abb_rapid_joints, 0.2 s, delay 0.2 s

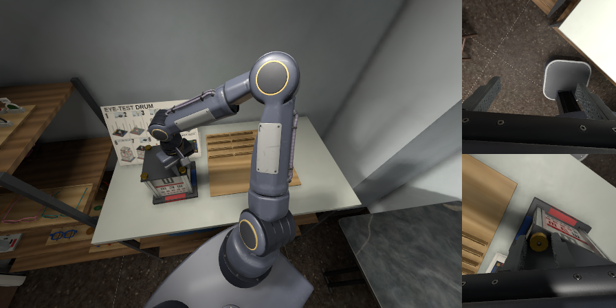R joints 15 28 36 108 -40 62 -138, 420 -156 1043, 0 0 -100, -1 100 0, 35. L joints 4 9 -1 90 -20 79 -2, 423 331 1174, 0 0 -100, 0 -100 0, 110. Torso joints 593. Base. Head -42 52. Camera 28 -50 1600, 46 -41 -79, -67 -74 0
T_ROB_R: MoveAbsJ [15.2,28.0,36.4,108.3,-40.5,62.5,-138.4], vmax, fine, tool0;
T_ROB_R: g_MoveTo 35.4;
T_ROB_L: MoveAbsJ [4.5,9.4,-1.2,89.9,-20.1,79.3,-2.1], vmax, fine, tool0;
T_ROB_L: g_MoveTo 110.0;
Set_torso [593.3];
Set_base [0.0,0.0,0.0];
Set_head [-42.2,52.0];

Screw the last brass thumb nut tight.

T_ROB_R: MoveAbsJ [18.3,29.5,40.7,108.2,-42.7,64.1,-160.8], vmax, fine, tool0;
T_ROB_R: g_MoveTo 17.4;
